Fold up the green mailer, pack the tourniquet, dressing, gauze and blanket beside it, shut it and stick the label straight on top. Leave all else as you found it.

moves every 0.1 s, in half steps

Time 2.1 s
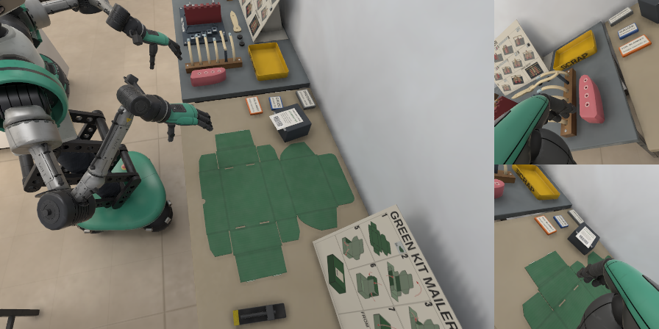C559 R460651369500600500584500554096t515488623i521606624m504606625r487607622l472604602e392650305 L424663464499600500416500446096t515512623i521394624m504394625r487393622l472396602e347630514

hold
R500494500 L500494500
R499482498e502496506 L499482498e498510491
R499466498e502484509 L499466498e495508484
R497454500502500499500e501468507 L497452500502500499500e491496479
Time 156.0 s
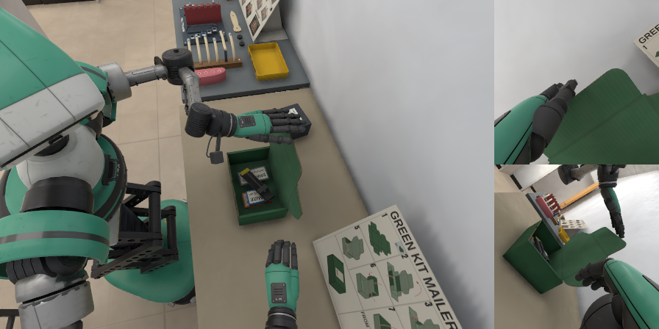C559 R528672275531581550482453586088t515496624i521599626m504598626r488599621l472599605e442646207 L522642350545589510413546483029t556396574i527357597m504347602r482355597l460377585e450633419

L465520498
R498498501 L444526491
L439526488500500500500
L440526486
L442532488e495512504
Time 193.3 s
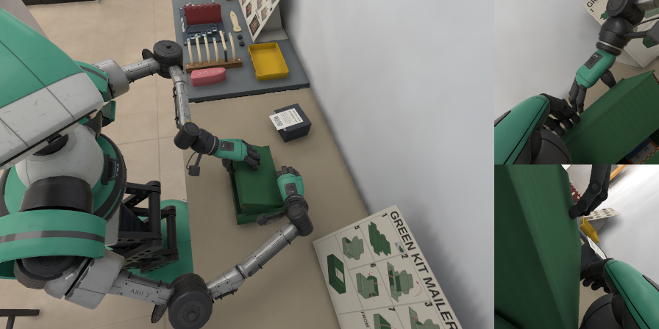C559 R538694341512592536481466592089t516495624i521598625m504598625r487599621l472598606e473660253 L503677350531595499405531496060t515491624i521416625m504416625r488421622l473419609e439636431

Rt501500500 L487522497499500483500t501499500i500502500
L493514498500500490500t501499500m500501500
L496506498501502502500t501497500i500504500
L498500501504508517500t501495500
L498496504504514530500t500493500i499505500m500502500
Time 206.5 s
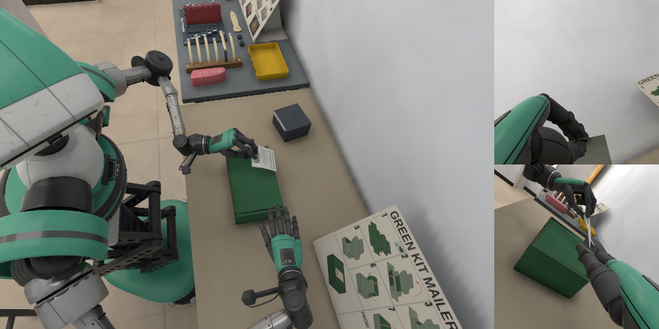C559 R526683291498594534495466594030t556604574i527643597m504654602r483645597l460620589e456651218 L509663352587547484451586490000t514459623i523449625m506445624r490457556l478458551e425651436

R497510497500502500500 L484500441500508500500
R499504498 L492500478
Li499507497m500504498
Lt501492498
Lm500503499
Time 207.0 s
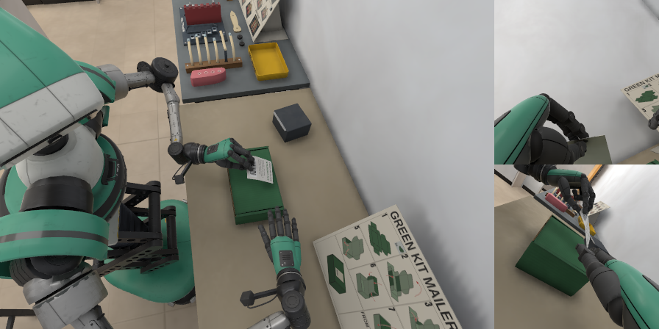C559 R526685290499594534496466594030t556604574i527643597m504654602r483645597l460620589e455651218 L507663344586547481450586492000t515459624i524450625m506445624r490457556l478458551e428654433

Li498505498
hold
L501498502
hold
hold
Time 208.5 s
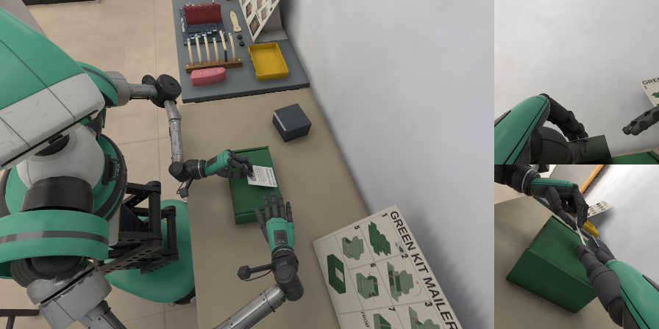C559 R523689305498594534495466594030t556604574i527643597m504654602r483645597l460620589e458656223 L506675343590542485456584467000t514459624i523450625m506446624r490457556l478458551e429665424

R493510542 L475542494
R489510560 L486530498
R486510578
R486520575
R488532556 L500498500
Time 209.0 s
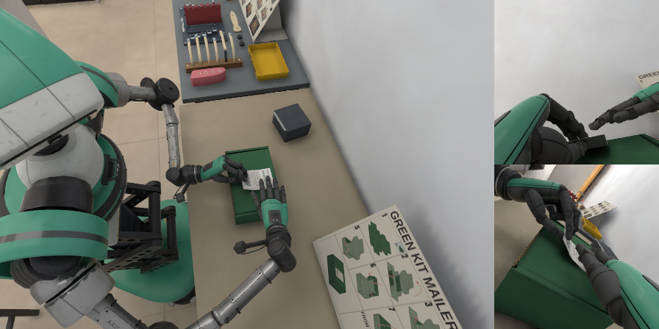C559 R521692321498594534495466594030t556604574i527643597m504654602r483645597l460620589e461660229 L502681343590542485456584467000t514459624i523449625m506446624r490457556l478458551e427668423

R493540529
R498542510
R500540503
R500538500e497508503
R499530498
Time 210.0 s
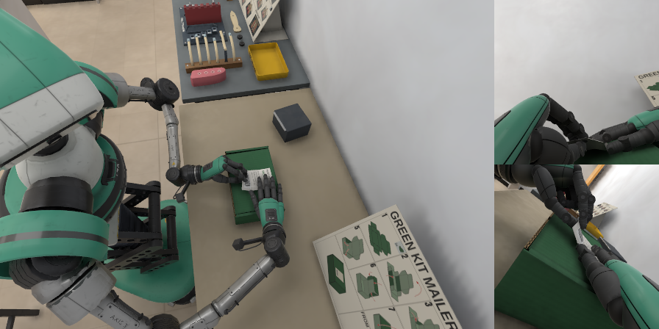C559 R520702325499592538495462592034t556604574i527648591m505657597r482648593l460623585e460664232 L503681343590542485456584467000t514459624i523450625m506446624r490457556l478458551e427668423

Ri501491510 L498496501t500501500i501499500m500499500
Rm499493509r499495506 L497496500t500501500i501498500m500498500
Rm499493509r499494506l500501498 L497496500t501501500i500497500m500497500
Rm499492509r499494506 L497496500t501501499i500497500m500497500
R497518497m499494507r499493507 L496496501t501504499i500492500m500494500r500501501l500501501
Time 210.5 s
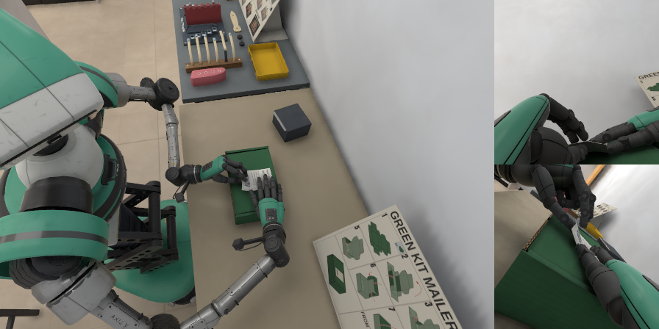C559 R520701325499592539495461592032t556604574i527646593m505656599r482646595l461622587e460664232 L502681343590542485456584467004t513464624i523447625m506443624r490457556l478458551e427668423

Ri500492509m499494507l499501497 L486496498t502508500i500490501m500493501r500501502l501502503
Rm499493508l499501496 L475494494t503507500i500491501r500502506l500502505
Ri500492509r499493507l499502495 L460490491t504505499r500501504
Ri499492510r498493508l500501497 L447488489t505502499i500498500l500500502e491504502
Ri498491510m497492508r498494507l500499501 L440488486r500500502l501500502e491506502
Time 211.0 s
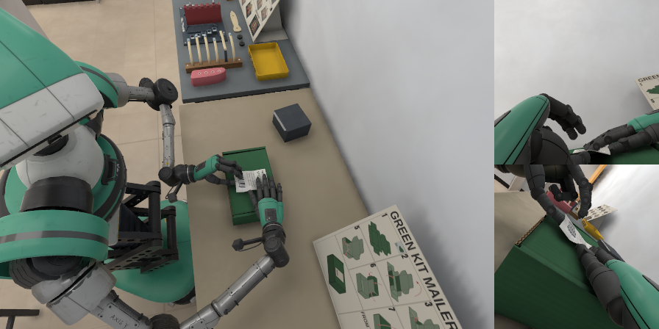C559 R520701325499592539494461592031t556604574i529645595m506655600r483646596l460623583e460664232 L496679342590541485456584468023t514474624i524436626m506436625r490459561l478461556e425669423

Rm497492508r498494507 L442486488t503499500e490508500
Ri497493508m498491509r498493508l501498503 L461492493r500500502
Ri497492509m498491509 Lt502498500r500500502l500500502
Ri497492508m498491510l500500501 Lt499497500r500500502
Ri497491509m498491510r499493507l500501500 Lr500500502
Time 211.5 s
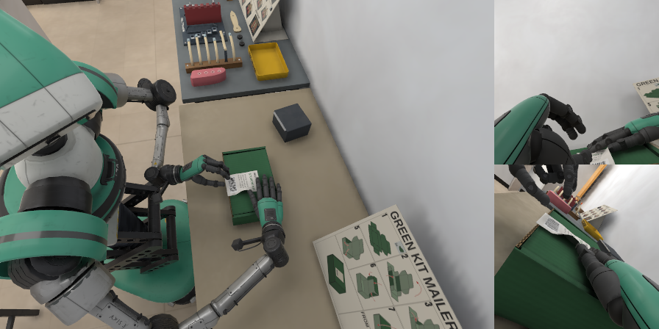C559 R519701325499592539494461592030t556604574i528644597m504654601r482645597l461621586e460664232 L487677340590541485456584467021t517472624i524436626m506436625r490459564l479461559e424670423

Rl500501499
Ri497492508m498491509l500501499
hold
Rm499491509
Ri497492507m499491509 L504502499
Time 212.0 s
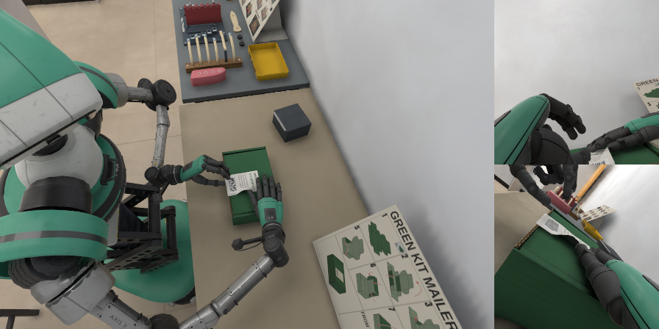C559 R519701325499592540494460592030t556604574i527643597m504654602r482644598l460623585e460664232 L487677340590542485456584467019t516471624i524436626m506436625r490459565l479461559e424670423

hold
L504502499
Ri497491508
Ri497491509
hold
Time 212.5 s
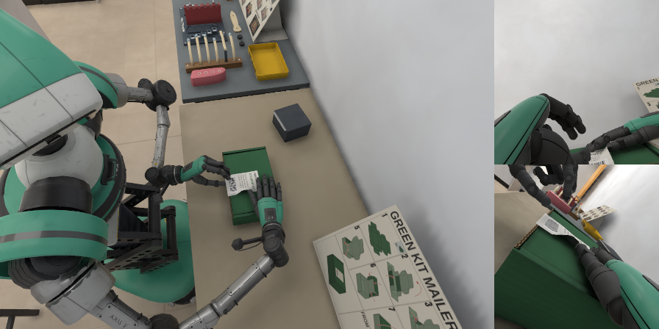C559 R519701325500592540494461592029t556604574i527642597m504653602r482644598l460623585e460664232 L488677340590542485456584467019t516471624i524436626m506436625r490459565l479461559e424670423

Ri497491509r500495506 L505500503504506505500
Ri497492508m500491509r500495505 L508494507511516514500
L510490512518524519500
L510488512520526522500
L510490512520526522500
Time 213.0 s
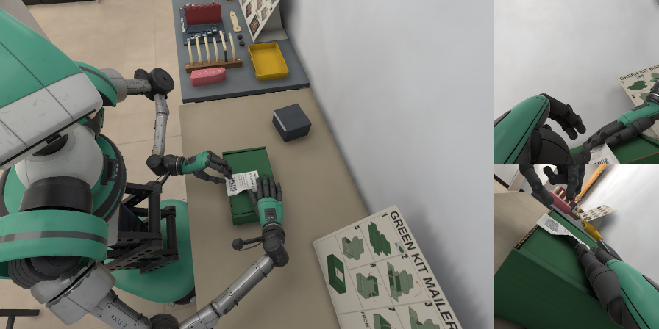C559 R519701325500592539494461592029t556604574i527643597m504654602r482644598l460623585e460664232 L489676342582553478443580483019t516471624i524436626m506436625r490459565l479461559e422662432

L510490510520526522500
L513492510520526522500e490434542
L515492509520526522500
Rr500495505 L515494509520528522500
Ri496492509 L515494509520528522500
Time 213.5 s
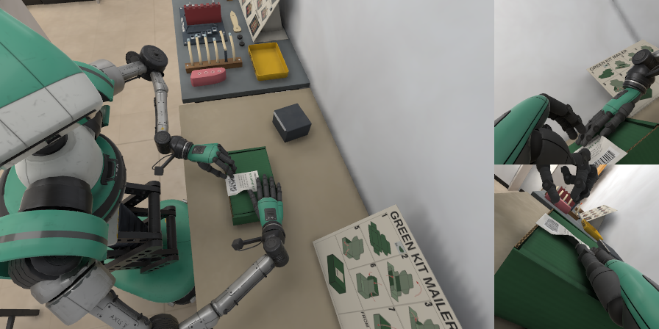C559 R519701325499592539494461592029t556604574i527643597m504654602r482644598l460623585e460664232 L490675344564572473428568512019t516471624i524436626m506436625r490459565l479461559e419646441

Rm500490509 L515494506520526522500
Ri496493508r500495506 L518496503520526522500
L520498502520526522500
Rm500489510r500495505 L521500504520526522500
Ri497492508m500489511 L521500504520526522500
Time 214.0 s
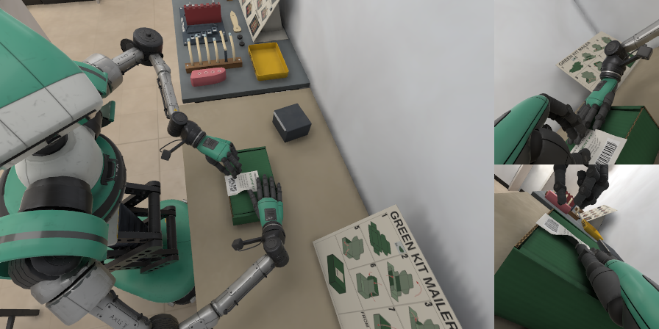C559 R519701325499592539494461592030t556604574i527644597m504653601r482645598l460623585e460664232 L493675345543587475423549540019t516471624i524436626m506436625r490459565l479461559e421633444

L521500504520526522500e528428490
L522502502522526524500e533424486
Ri497494506r500495506 L524504501522526524500e536424478
L524506501522526524500e540424467
Ri497493507m500489511r500495505 L524506501520526522500e540426463
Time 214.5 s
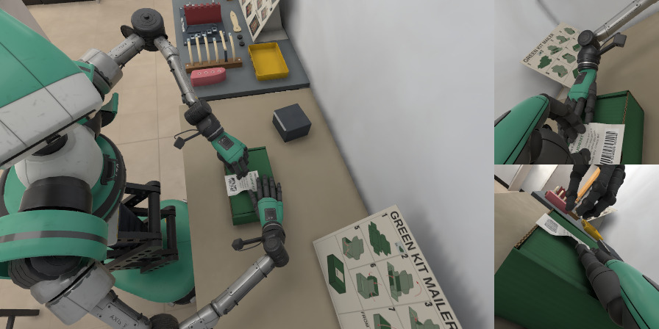C559 R519701325499592539494461592029t556604574i527643597m504653602r482645598l460623585e460664232 L498675346520597485428525565019t516471624i524436626m506436625r490459565l479461559e429614440

L526510500520526522500e543442458
L528516500520526522500e544472459
Rm500489511 L526520497518522519500e541494465
Rr500495506 L521534494513518516500e537512470
L513540494509512511500
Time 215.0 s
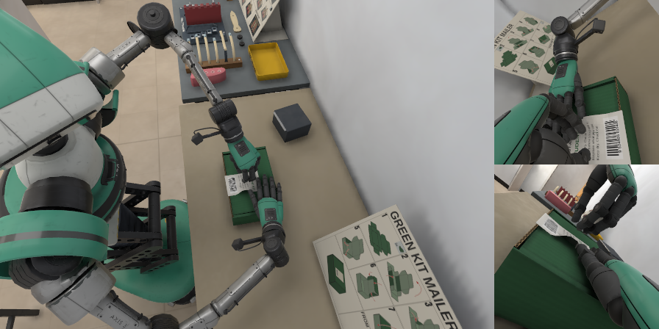C559 R519701325499592539494461592030t556604574i527643597m504653601r482645597l460623585e460664232 L503680346502600498441503580019t516471624i524436626m506436625r490459565l479461559e439608430

L507540497
R502514496r499495505 L503530500
R502498496 L503516500
R506488488i497494506
R510488471490500503500i498496504r500497503 Lt499500501m500498501
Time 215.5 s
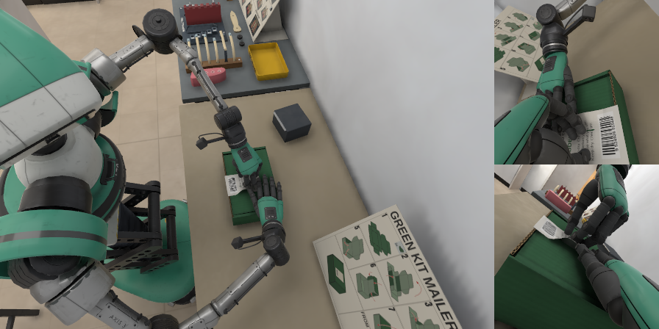C559 R519699325499593537495463593026t556604574i525640601m504650606r482641601l460623585e460663232 L504685345500600500443500582019t516471624i524437625m506437625r490459565l479461559e442610428

R512492454i500497503r500499501 Li500498501
R513496443m499494506r501503497
R512500439i502504496r501504496 Li500498500m500498501
R515504436i502506494r500504496 Lm500498501
R513516449i502505494m500497503r500502498 Lt498501500i501497500
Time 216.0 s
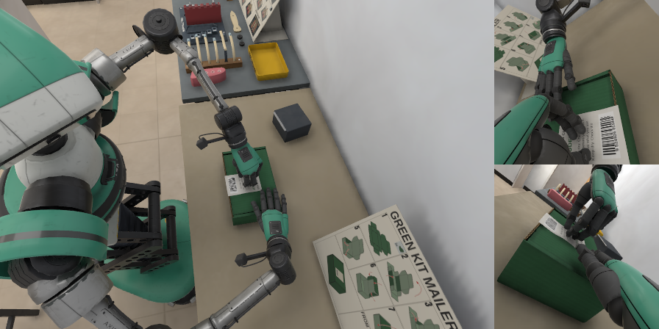C559 R522697313498594535495465593024t556604574i525640601m504647609r483644599l460623585e458660227 L504685345500600500443500582019t516470625i523436625m506436625r490459565l479461559e442610428

R507536471m500498502 Li500499500
R503540487m500498503 Lm500497501
R501530494m500497504 Lt497501500i500501500
Rm500496505r500499501
Ri500499502m500494507r500497503
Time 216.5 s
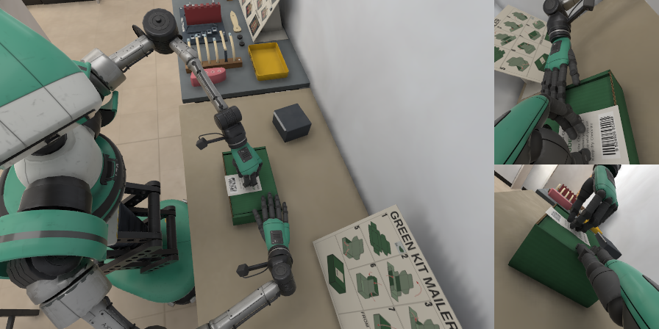C559 R523701308499593537495463593032t556604574i527645594m504656599r482648594l460623585e457662227 L504685345500600500442500582020t516470624i524435625m506436625r490459565l479461559e442610428

Ri500497504r500496504
Rt499499501i500498503m500494507r500496505 L507510505
Ri500496505m500493508r500497504 L515510506
Rr500496505 L522510508m501497501
Rt501499502i500495506m500492509r500495506 L523510507
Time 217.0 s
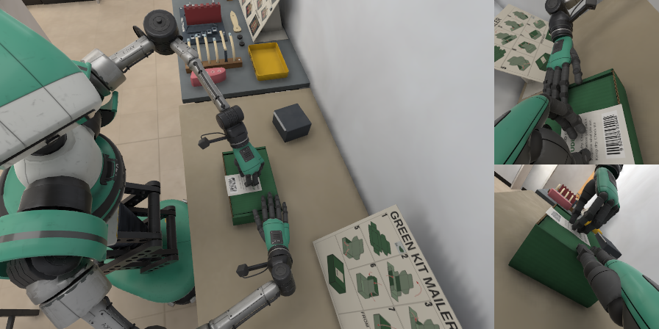C559 R523701308498593537495462593032t555604574i526646594m504656598r482648594l460623585e457662227 L505685346500600500442500582020t516471625i524436625m506436625r490459565l479461559e442611428

Rt503499502m500491510r500494507 L525510506t496501499
Rt501499501m500491510r500494507 L525510506
Rt499500501i501495506m500490510r500494507 L526510507m500497502
Rt496501501m500490510r500494507 L525510508t499500500m499498501
R502518496t494502501m500489511r500494507 L521510506t502495500i500501500m499501500
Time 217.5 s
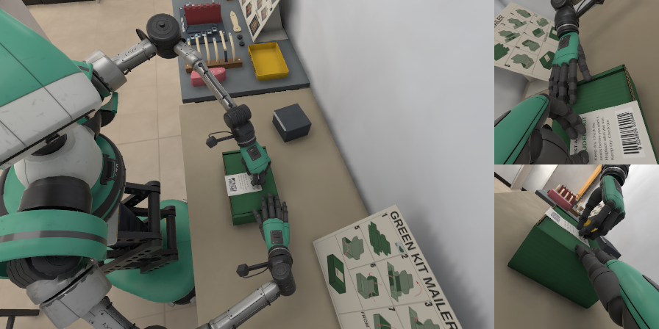C559 R523701308499593538495462592031t556604575i527644596m504655600r482646596l460623585e457662227 L511685347500600500443500582020t513472624i524437625m507436625r490459565l479461559e444613426

Rt497501500i501496504r501494507 Lt503491498i499503499m499503499r500500497l501500497
Rt501500500 Lt502488498i499504499m500504499
Rt501500500i500496505m500489511r500494506 Lt501491498r500500497
Rt501500499i500495505r500493507 Lt500498500i500501500m500501500r500500497l501500498
R499512496t501500499i500495505m500488512r500494506 L498494504497494497500t500502500i500499500m500499500r500500498l500500498e492488506
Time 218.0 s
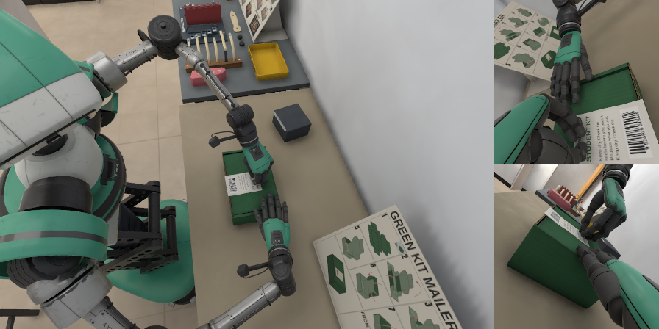C559 R523701308499592538494462592030t554605575i527644596m505654600r483646596l460623585e457662227 L512685347500600500443500582006t516462622i523441624m506440624r490459562l479461556e445613426

R499504496t502499500i500496504r500493507 L492470506491486492500t500507501i500495501m500495501r500500501l500500501e475476523
R501496494i500495505e507486492 L485456504483478485500t499511502i501492502m500492502r499499503e461468531
R498490494t501500500m500489511 L480462504480474485500t499511502i501492501m500492501r499500504e456474535
R498482494 L474472500477474485500r500500502l500500502e460482530
R496482495i500501499r500496503 L470486498479474486500i500498500m500498500r500500502e462510533
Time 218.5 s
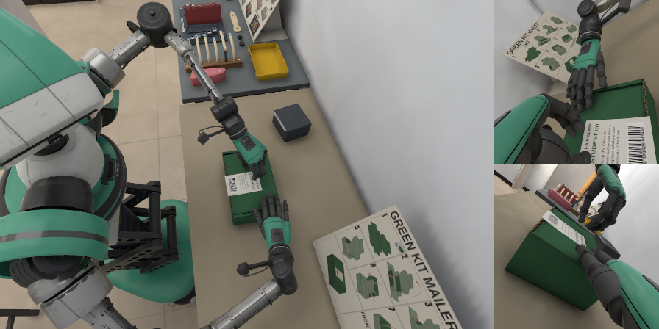C559 R523698308498593536495464593025t556604575i527639601m505649607r483640602l460623585e458659225 L509677348511599489431515571026t515473624i524432625m506432625r490459564l479461557e436607433

R495480497i500504496m500493506r500503498 L469490497477474485500r500500502l500500502e460540540
R493478498t501500500m500499501r500505496 L471490495477474485500e462566539
R487480497494500499500m500505496r500505495 L471492495479474484500
R481482495492500499500t499500500i500501499m500509492 L472492497478474482500
R474486493487500500500m500508492 L472494497478474482500
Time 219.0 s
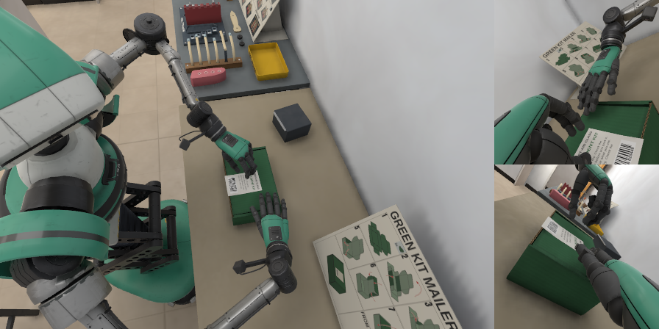C559 R521693307498594533495467594026t557604574i527643598m504647609r483644599l460623585e457656222 L502674346528593475421537549030t515475624i524431625m506431625r490459566l479461559e426622442

R472488491487500500500m500505494 L471496495478474482500
R474488493487500500500 L469498494479474481500
R474488493487500500500 L471502493480476478500
R474492493487500500500 L472504491481476477500
R472496494490500500500 L472504491484476474500
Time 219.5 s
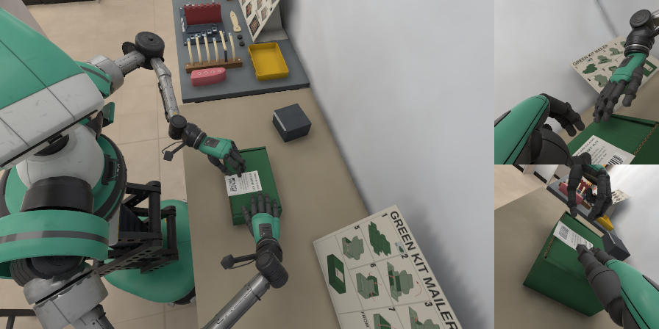C559 R513690305499598521495479598030t555604574i527643597m504653602r483644598l460623585e455652218 L495673344552579467422559520030t515475624i524431625m506431625r490459566l479461559e419639444

R478504495493500501500 L472506491487476472500e502556483
R485514497 L473506489489476470500
R493520498 L476510489492476471500
R497520500 L476512489495478471500
R500518500 L474522490495478471500
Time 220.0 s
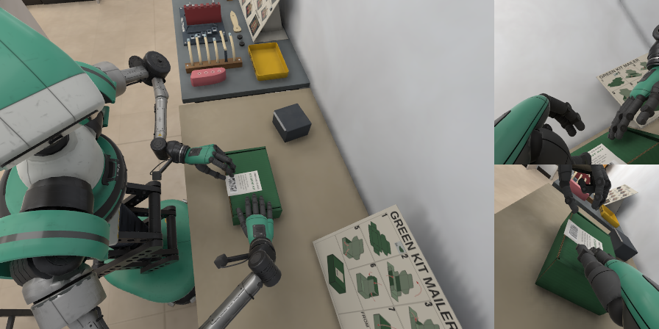C559 R510693304498598517495482598030t555604574i527643597m504653602r483644598l460623585e453652216 L489673342576560474438578500030t515475624i524431625m506431625r490459566l479461559e420654438

R500518500 L474534490496478473500
R500516500 L481548492498482478500
R500516500 L492558496e501534473
R500514500 L500552500e500514487
Rm500498503 L503528500500500500500
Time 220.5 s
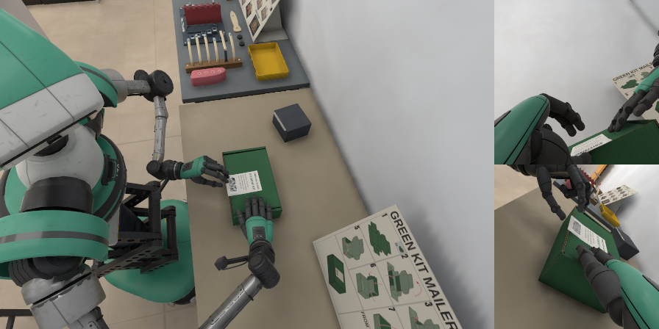C559 R510696304499598519495481598031t555604574i527644596m505656599r483646596l460623585e452653216 L485684341586547482451587491030t515475624i524431625m506431625r490459566l479461559e421665430

hold
R500508500m499496505r499499502
Ri499499501 L501500502
Rm499495506
Rm499495505r500496504
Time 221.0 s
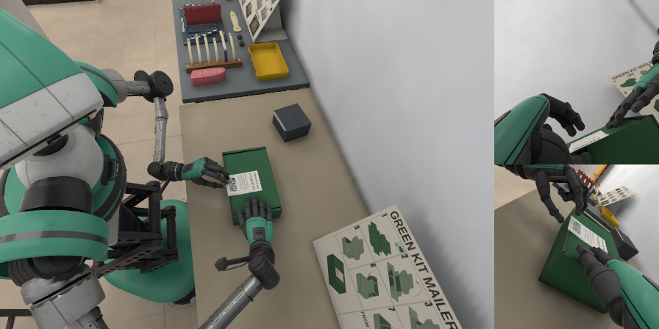C559 R510697304499598520495480598031t555604574i527644596m505656599r482646596l460623585e452653216 L485685341586547482451587491030t515475624i524431625m506431625r490459566l479461559e421665430

Rm499495506r500495505 L500500503
Rm499494507r500497503
Rr499498501
Rm499494507
Rm499493507r500498502
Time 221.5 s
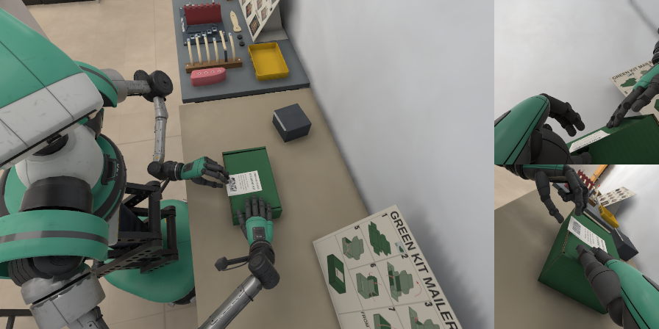C559 R510697304499598520495480598031t555604574i527643597m504655600r482645596l460623585e452653216 L485685341586547482451586491030t515475624i524431625m506431625r490459566l479461559e420665430

Rr500498503 L503498500
Rm500493508 L511496504
L521494506
Rm500492509 L521492506
L515486503500502500500
